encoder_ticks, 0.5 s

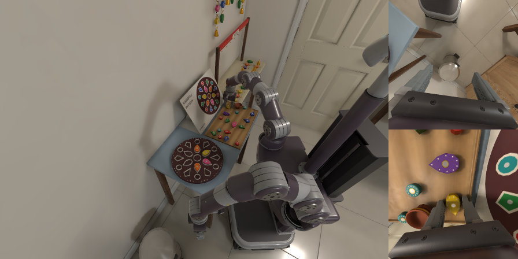R joints 74 56 22 55 0 47 34, 202 -689 24, 0 0 -100, 95 -32 0, 43. L joints 1 31 11 100 0 38 -1, 466 194 134, 0 0 -100, 0 100 0, 94. Torso joints 654. Base. Camera 455 405 1030, 2 -65 -76, -100 2 -5
2892,2685,2294,2672,2049,2584,2437,43,2059,2396,2174,3191,2048,2479,2037,94,654,0,0,2048

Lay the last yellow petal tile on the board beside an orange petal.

2892,2685,2295,2673,2048,2584,2438,0,2059,2396,2174,3191,2048,2480,2037,94,654,0,0,2048
